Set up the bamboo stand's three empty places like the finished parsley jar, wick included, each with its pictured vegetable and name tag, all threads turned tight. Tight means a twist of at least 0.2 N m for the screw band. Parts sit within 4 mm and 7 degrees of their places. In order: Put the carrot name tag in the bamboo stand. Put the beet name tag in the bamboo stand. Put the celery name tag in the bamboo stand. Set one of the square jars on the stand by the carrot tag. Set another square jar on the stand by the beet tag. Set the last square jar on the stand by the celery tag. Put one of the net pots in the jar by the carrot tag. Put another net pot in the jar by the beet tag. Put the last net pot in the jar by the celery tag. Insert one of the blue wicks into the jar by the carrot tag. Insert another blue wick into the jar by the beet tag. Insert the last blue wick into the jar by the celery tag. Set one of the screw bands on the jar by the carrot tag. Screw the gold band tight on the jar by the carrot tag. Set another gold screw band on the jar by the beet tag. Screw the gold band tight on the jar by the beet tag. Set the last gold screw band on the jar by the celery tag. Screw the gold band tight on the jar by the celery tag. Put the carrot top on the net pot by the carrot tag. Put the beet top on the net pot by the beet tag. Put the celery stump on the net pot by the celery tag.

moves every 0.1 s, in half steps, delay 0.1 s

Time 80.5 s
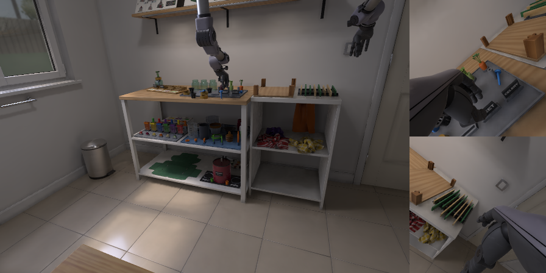C522 R705521569500600500538500593096t515488623i526605624m505606625r484606622l460602603e674433479 L537572665502600505450505414021t515471625i522435625m505435625r489460566l473462559e507489572

L500526500t500495500i499505500m500505500
L500508500t500495500i499505500m500505500
Lt500495500i499506500m500505500
Lt500495500i499506500m500506500
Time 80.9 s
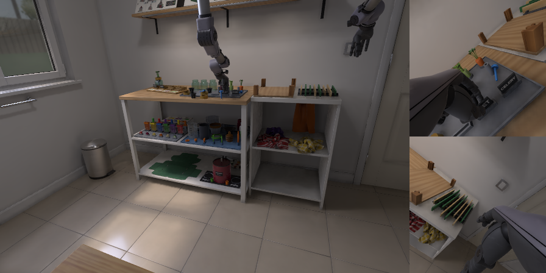C522 R705521569500600500538500592096t515488623i526605624m505606625r484606622l460602603e674433479 L537577665502600505450505414007t515464625i521442626m505442626r489460566l473462559e508488575

Lt500495500i499506500m500506500
Lt500496499i500503499m500501499
Lt501490496i500505497m500502497r500500498l500500498
Lt502485494i499507496m500504496r500500497
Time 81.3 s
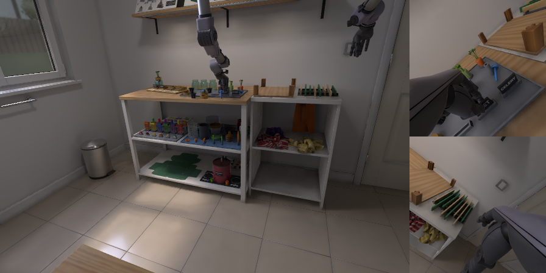C522 R705521569500600500538500592096t515488623i526605624m505606625r484606622l460602603e674433479 L537577665502600505450505414001t515462625i521446627m505447625r489460566l473462559e508489575

L500498500t502485494m500505497r500500497l500500497
L500480500t502485495i499509496m500506498r500500497
L500460500t501486495i499510496r500500497l500500498
L500440500r500500497l500500498
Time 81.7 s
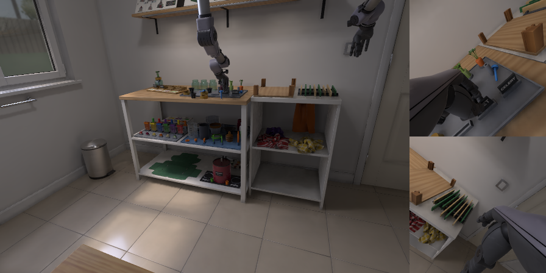C522 R705521569500600500538500592096t515488623i526605624m505606625r484606622l460602603e674433479 L537576665502600505450505414000t515460624i521445626m505446625r489460562l473462556e508489574

L499426503r500499497l500500498
L489432505
L480442510500504500500t502486495r500499498l500499498
L473454514500506500500
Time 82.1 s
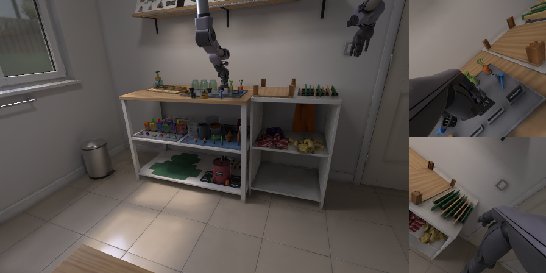C522 R705521569500600500538500593096t515488623i526605624m505606625r484606622l460602603e674433479 L537562665502600505450505414000t515460624i521445626m505446625r488459558l473462554e505489568

L474462515500506500500
L482480509499504498500r500499499l500499498
hold
hold
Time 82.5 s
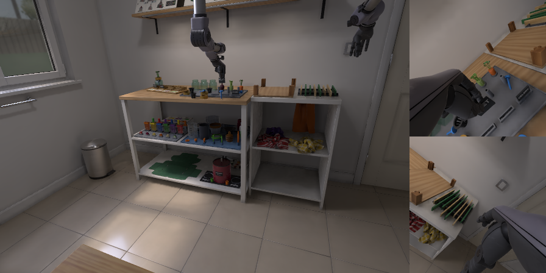C522 R705521569500600500538500593096t515488623i526605624m505606625r484606622l460602603e674433479 L532554668502600505447505415000t515460624i521445626m505447625r488458557l473461552e499489569

hold
B501503500
B503509500
B506518500
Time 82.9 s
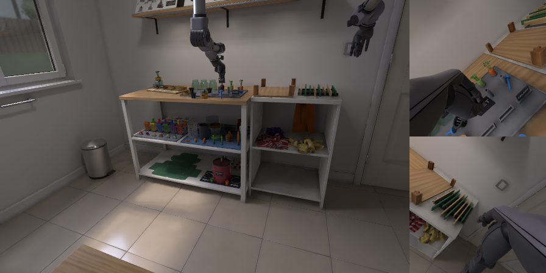C522 R705521569500600500538500592096t515488623i526605624m505606625r484606622l460602603e674433479 L532554668503600505447505416000t515460624i521445626m505447625r488457556l472461551e499489569

B508528500
B511537500
B514546500
B517553500
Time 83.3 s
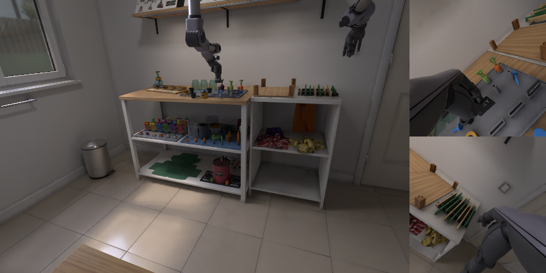C522 R694521577500600500538500593096t515488623i526605624m505606625r484606622l460602603e661433489 L521554676503600505447505415000t515460624i521445626m505447625r488457556l472461551e487489579

B519560500
B520563500
B520566500
B521568500
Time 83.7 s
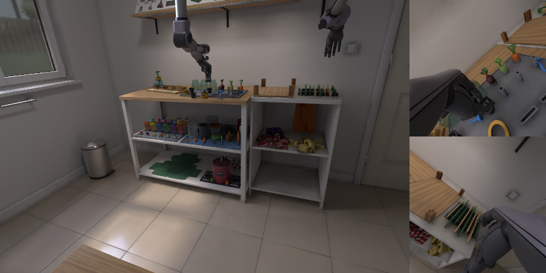C522 R677521592500600500538500592096t515488623i526605624m505606625r484606622l460602603e646433502 L504554691503600505447505416000t515460624i521445626m505447625r488457556l472461551e472489592

B521568500
B521568500
B520565500
B519561500
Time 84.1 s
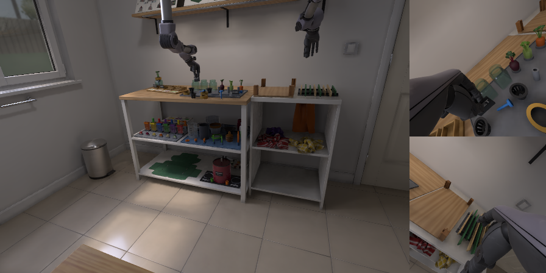C522 R651522613500600500538500593096t515488623i526605624m505606625r484606622l460602603e618433525 L478554712503600505447506416000t515460624i521445626m505447625r488457556l472461551e443489616

B518556500
B515549500
B513542500
B510533500
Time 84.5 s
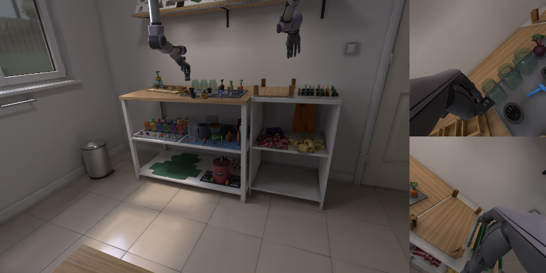C522 R633521628500600500538500592096t515488623i526605624m505606625r484606622l460602603e601433539 L460554727503600505447505416000t515460624i521445626m505447625r488457556l472461551e426489630

B507524500
B504515500
hold
hold
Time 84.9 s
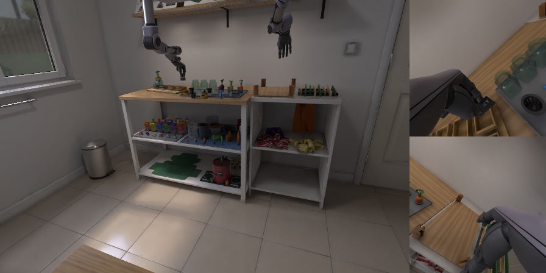C522 R626522634500600500538500592096t515488623i526605624m505606625r484606622l460602603e595433544 L452554733503600505447505416000t515460624i521445626m505447625r488457556l472461551e420489634

hold
hold
hold
hold
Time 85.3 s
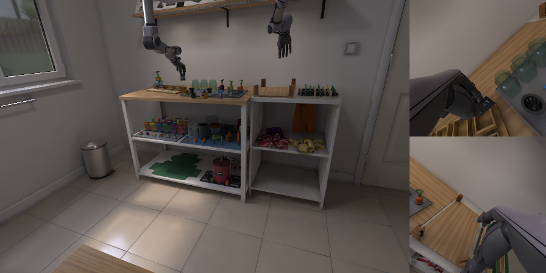C522 R626521634500600500538500592096t515488623i526605624m505606625r484606622l460602603e595433544 L453554733503600505447505416000t515460624i521445626m505447625r488457556l472461551e420489634

L484506508499504503500
L467514519497508508500
L439524535496512513500
L422532544493518517500
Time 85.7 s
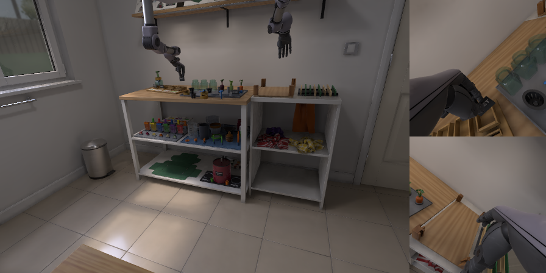C522 R626521634500600500538500593096t515488623i526605624m505606625r484606622l460602603e595433544 L449556734500600504444503417000t515460624i521445626m505447625r488457556l472461551e418489637

L405538551493522522500
L404538553494524523500
L422534544495520521500
L437528534496514515500
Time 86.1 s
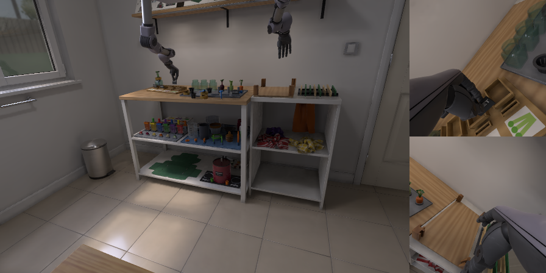C522 R626521634500600500538500593096t515488623i526605624m505606625r484606622l460602603e595433544 L431563744487599500433491426000t515460624i521445626m505447625r488457556l472461551e411485652

L461524520498508510500
L479522511499506507500
L494514505
L498506501
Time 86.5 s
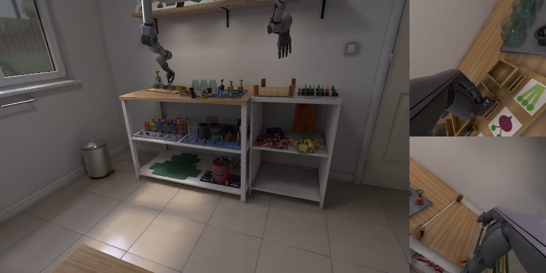C522 R626521634500600500538500593096t515488623i526605624m505606625r484606622l460602603e595433544 L421569749478598499429484432000t515460624i521445626m505447625r488457556l472461551e411482663

hold
hold
hold
hold
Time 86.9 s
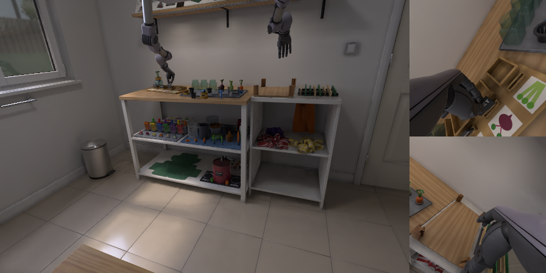C522 R626521634500600500538500593096t515488623i526605624m505606625r484606622l460602603e595433544 L421569749478598500429484432000t515460624i521445626m505447625r488457556l472461551e411482663

hold
L500506500503500501500
L502510499
L501514497501500502500
L501514502
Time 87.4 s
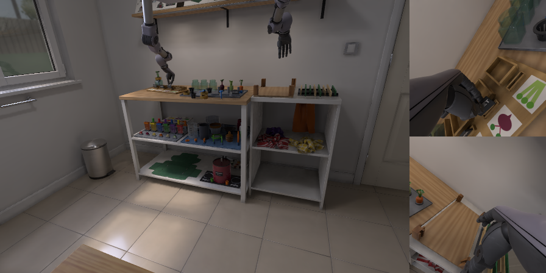C522 R626521634500600500538500593096t515488623i526605624m505606625r484606622l460602603e595433544 L421571749477597501429484432000t515460624i521445626m505447625r488457556l472461551e412482662

L505510502
L509506500
L504504500499498494500
L496504502498498487500
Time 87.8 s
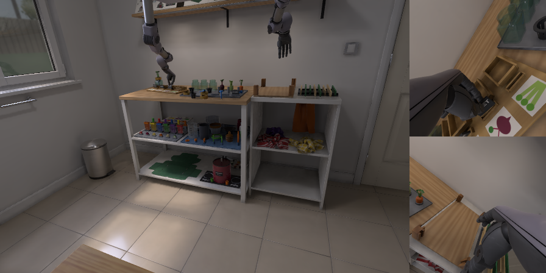C522 R626521634500600500538500593096t515488623i526605624m505606625r484606622l460602603e595433544 L422573749478598500429485432000t515460624i521446626m505446625r488457556l472461551e414482664

L491504500497498481500
L493504499497498481500
L491504500495496482500
L493504499497498481500
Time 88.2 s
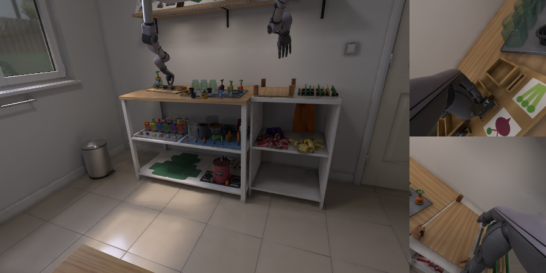C522 R626521634500600500538500593096t515488623i526605624m505606625r484606622l460602603e595433544 L421573750489599499428491431000t515460624i521446626m505446625r488457556l472461551e411481666

L493502499503498483500
L493502495509500487500
L492504493512500489500
L492504493512500489500
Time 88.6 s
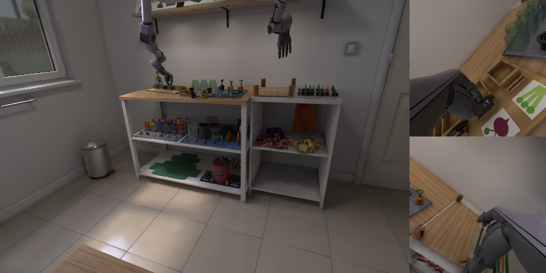C522 R626521634500600500538500593096t515488623i526605624m505606625r484606622l460602603e595433544 L420574749501600503429502430000t515460624i521445626m505447625r488457556l472461551e406479667

L496506496508500494500
L499508498
hold
hold
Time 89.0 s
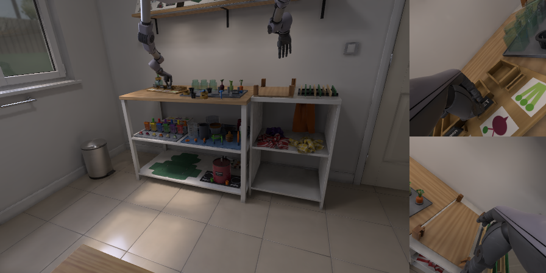C522 R626521634500600500538500593096t515488623i526605624m505606625r484606622l460602603e595433544 L419576748503600506429507430000t515460624i521445626m505447625r488457556l472461551e405479667

hold
Lt501493498i500505498m500503499
Lt500501500i500501500m500501500
L500498500i500499500m500499500
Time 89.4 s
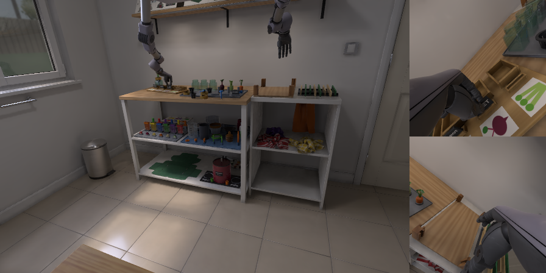C522 R626521634500600500538500593096t515488623i526605624m505606625r484606622l460602603e595433544 L419576748503600506429507430000t515461624i521445626m505446625r488457556l472461551e405479667

hold
Lt500500499i500499500m500499500
L498496501t500501500i500499500m500498500
L498478501t500505500i500495500m500495500
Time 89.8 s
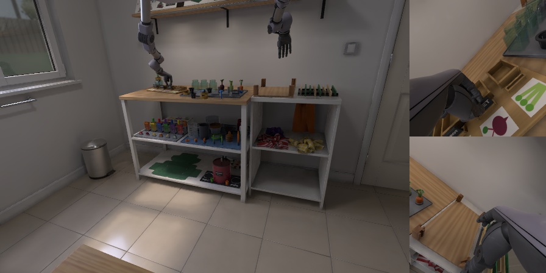C522 R626521634500600500538500592096t515488623i526605624m505606625r484606622l460602603e595433544 L419575748503600506429507430003t515462624i521444626m505445625r488457556l472461551e404479667

L500456500t500507500i501494500m500493500r500502505l500501504
L508442494500498500500t500505500r500502506l500501505
L516440487500496500500t501500500i500500499m500499500r500502506l500501505
L525448483500494500500t500502500i500498500m500498500r500501505l500501505
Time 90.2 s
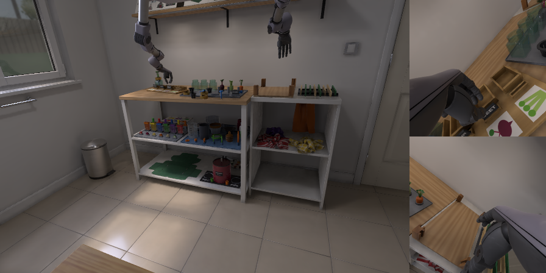C522 R626521634500600500538500593096t515488623i526605624m505606625r484606622l460602603e595433544 L421564748503600506430507429015t515468624i522438626m505438625r489460562l473462556e398481657

L526458480500494500500t500504500i500496500m500496500
L520474486t500504500
hold
Lr500500501
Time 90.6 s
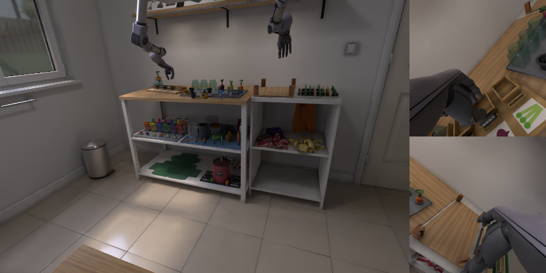C522 R626521634500600500538500593096t515488623i526605624m505606625r484606622l460602603e595433544 L424559745503600506432506427022t515472624i522435626m505435625r489460565l473462559e397482651

hold
hold
hold
hold
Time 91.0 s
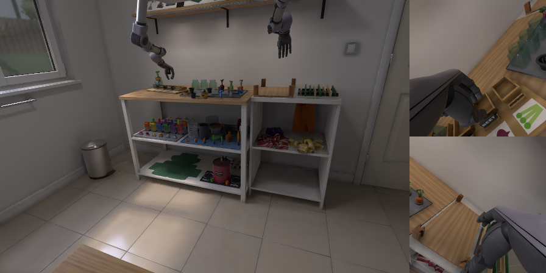C522 R626521634500600500538500593096t515488623i526605624m505606625r484606622l460602603e595433544 L424559745503600506432507427022t515472624i522434626m505435625r489460566l473462559e397482651

B499497500
B498491500
B497483500
B495474500
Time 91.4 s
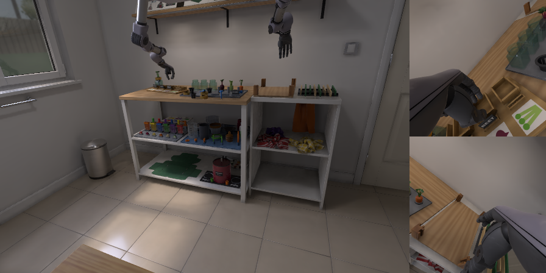C522 R628522633500600500538500592096t515488623i526605624m505606625r484606622l460602603e596433543 L426559744503600507432507427022t515472624i522434626m505435625r489460566l473462559e398482650

B494465500
B492458500
B491451500
B489444500
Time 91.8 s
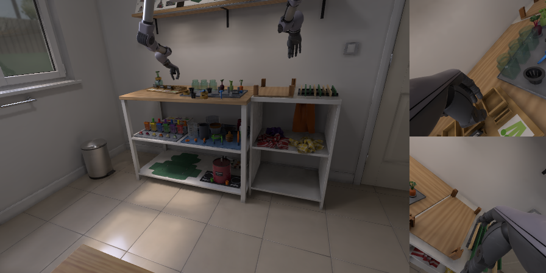C522 R641521625500600500538500593096t515488623i526605624m505606625r484606622l460602603e608433536 L439559735503600507431507427022t515472624i522434626m505435625r489460566l473462559e410482643

B489439500
B488434500
B487431500
B486430500
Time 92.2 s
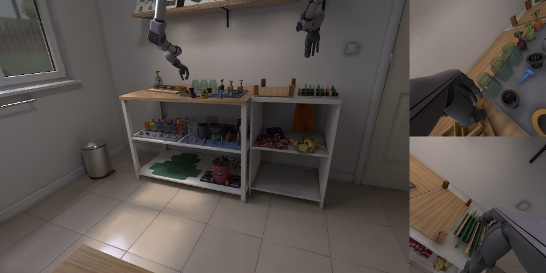C522 R666521608500600500538500592096t515488623i526605624m505606625r484606622l460602603e635433518 L464559719503600506432507427022t515472624i522434626m505435625r489460566l473462559e437482625

B486429500
B487427500
B487428500
B487431500
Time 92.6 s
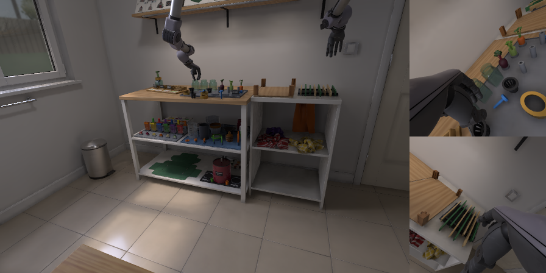C522 R692521591500600500538500593096t515488623i526605624m505606625r484606622l460602603e661433501 L490559702503600506432507427022t515472624i522434626m505435625r489460566l473462559e463482608

B487435500
B488437500
B490444500
B491450500
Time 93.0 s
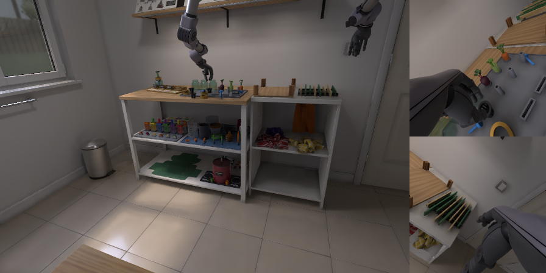C522 R714521577500600500538500593096t515488623i526605624m505606625r484606622l460602603e683433486 L512559687503600507432507427022t515472624i522434626m505435625r489460566l473462559e485482593

B492457500
B493464500
B495472500
B496481500
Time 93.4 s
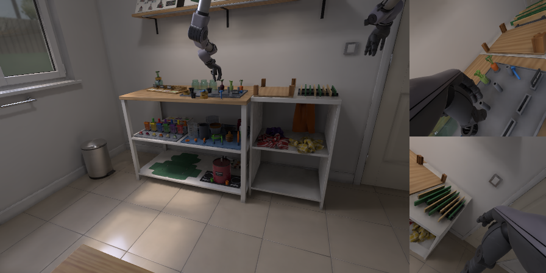C522 R728521568500600500538500593096t515488623i526605624m505606625r484606622l460602603e696433478 L526559679503600506432507427022t515472624i522434626m505435625r489460566l473462559e498482585

B498490500
hold
hold
hold
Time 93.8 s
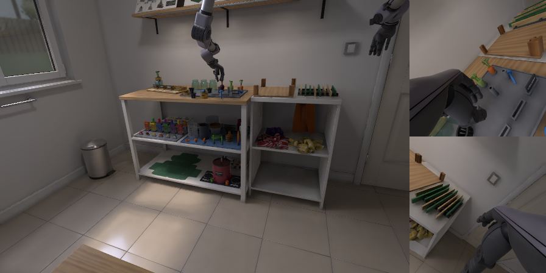C522 R729521567500600500538500593096t515488623i526605624m505606625r484606622l460602603e699433476 L528559677503600507432507427022t515472624i522434626m505435625r489460566l473462559e501482583

hold
hold
hold
L516506487500496500500
L537512475500492500500
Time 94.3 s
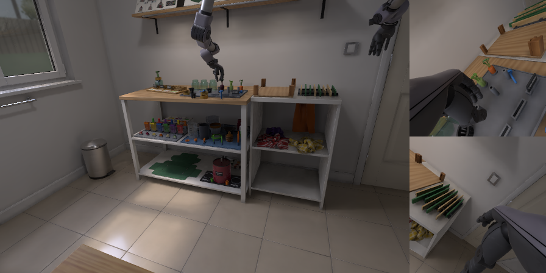C522 R729521567500600500538500593096t515488623i526605624m505606625r484606622l460602603e698433477 L527559678503600507432507427022t515472624i522434626m505435625r489460566l473462559e500482584

L566522453497484499500
L584528440497480499500
L595534432499478498500
L592532433499478498500
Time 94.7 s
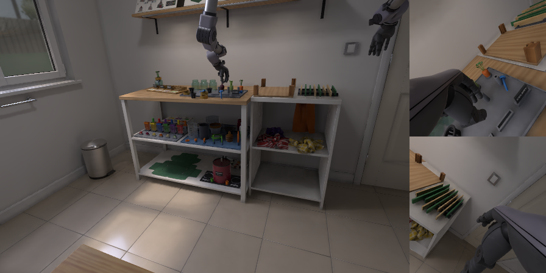C522 R729521567500600500538500592096t515488623i526605624m505606625r484606622l460602603e698433476 L539563669503600505439506421022t515472624i522434626m505435625r489460566l473462559e510486574

L575524449499482498500
L550516466499488498500
L525510483
hold
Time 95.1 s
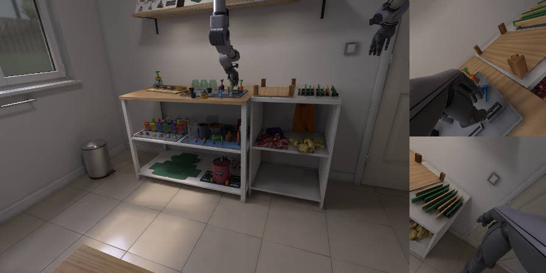C522 R729521567500600500538500592096t515488623i526605624m505606625r484606622l460602603e698433476 L555568658503600505450506414022t515472624i522434626m505435625r489460566l473462559e525489563

L500500500
hold
hold
hold
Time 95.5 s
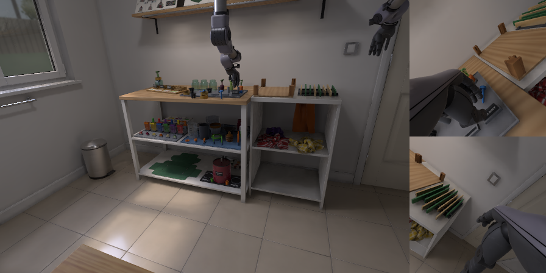C522 R729521567500600500538500592096t515488623i526605624m505606625r484606622l460602603e698433476 L556568657503600505450506414022t515472624i522434626m505435625r489460566l473462559e526489563

hold
hold
hold
L498500501
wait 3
L500518500501500502500
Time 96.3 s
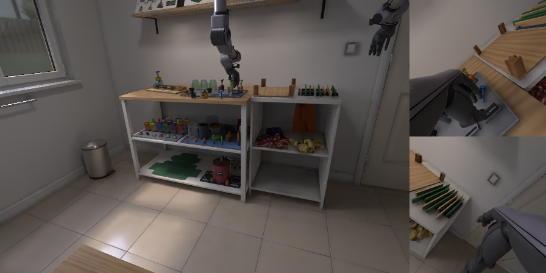C522 R729521567500600500538500593096t515488623i526605624m505606625r484606622l460602603e698433476 L556568657503600505450506414022t515472624i522434626m505435625r489460566l473462559e525489563

L500536500t500498500i500503500m500502500
L500544500t500495500i499506500m500505500
L500538500m500505500
L500524500t500496500i499506500m500505500
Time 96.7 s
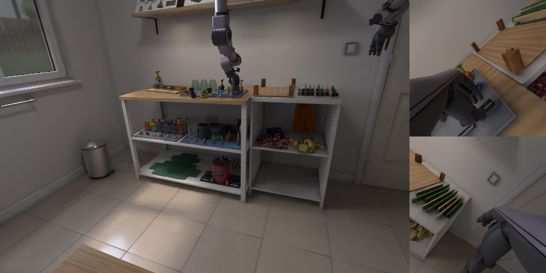C522 R729521567500600500538500592096t515488623i526605624m505606625r484606622l460602603e698433476 L556575657503600505450506414015t515469624i522438626m505438626r489460566l473462559e527489565

Lt500496500i499506500m500505500
Lt500496500i499506500m500506500
Lt500496500i499507499m500506499
Lt500496500m500506499
